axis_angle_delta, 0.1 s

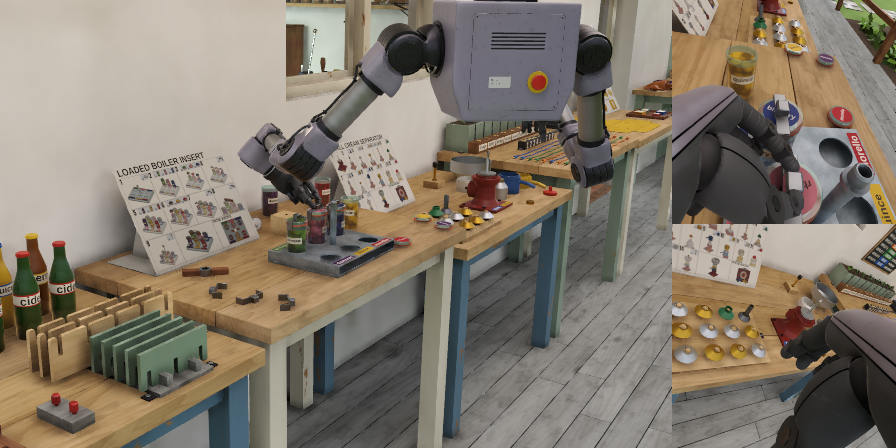R 496 -330 317, 6 0 -100, 100 0 6, 96, tips 15 -12 123, 26 105 124, 5 106 125, -16 106 122, -40 102 103. L 410 357 141, -48 -51 -71, -82 56 15, 5, tips 14 -32 124, 22 -60 125, 5 -45 63, -12 -43 56, -28 -40 51. Base. Camera -1737 719 709, 94 -19 -28, -19 -98 2

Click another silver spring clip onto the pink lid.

right position: 0.0 0.0 0.0; thumb: 0.0 0.0 0.0
left position: 0.0 0.1 -0.1; rotation: 0.02 0.12 0.99 4.0; gripper: 0.0; thumb: 0.3 -0.9 -0.3; index: -0.1 1.0 -0.4; middle: 0.0 0.0 0.0; ring: 0.0 0.0 0.0; little: 0.0 0.0 0.0
base: 0.0 0.0 0.0
